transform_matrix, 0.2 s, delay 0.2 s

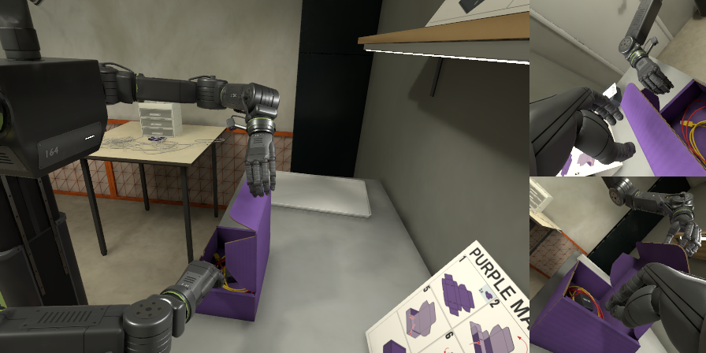R 492 -134 929, 9 61 -79, 11 78 62, 0, tips 10 39 102, 19 39 104, 3 46 106, -11 42 102, -23 44 92. L 575 -5 1102, 18 -3 -98, -3 100 -4, 34, tips 13 -18 104, 18 -64 105, 3 -65 105, -11 -66 102, -23 -68 92. Base. Camera 687 -594 1392, -15 90 -40, 98 18 3
right matrix: -0.989 0.111 0.094 0.492 0.145 0.778 0.611 -0.134 -0.005 0.618 -0.786 0.929; gripper: 0.000; thumb: 0.010 0.039 0.102; index: 0.019 0.039 0.104; middle: 0.003 0.046 0.106; ring: -0.011 0.042 0.102; little: -0.023 0.044 0.092
left matrix: -0.984 -0.030 0.176 0.575 -0.037 0.999 -0.033 -0.005 -0.175 -0.039 -0.984 1.102; gripper: 0.034; thumb: 0.013 -0.018 0.104; index: 0.018 -0.064 0.105; middle: 0.003 -0.065 0.105; ring: -0.011 -0.066 0.102; little: -0.023 -0.068 0.092
base: 0.000 0.000 0.000

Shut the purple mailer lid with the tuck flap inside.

right matrix: -0.994 0.085 0.068 0.487 0.109 0.760 0.641 -0.124 0.003 0.645 -0.764 0.896; thumb: 0.011 0.040 0.102; index: 0.020 0.041 0.105; middle: 0.003 0.045 0.105
left matrix: -0.984 -0.030 0.177 0.577 -0.036 0.999 -0.034 -0.005 -0.175 -0.039 -0.984 1.101; gripper: 0.040; thumb: 0.013 -0.013 0.105; index: 0.018 -0.066 0.105; middle: 0.003 -0.066 0.105
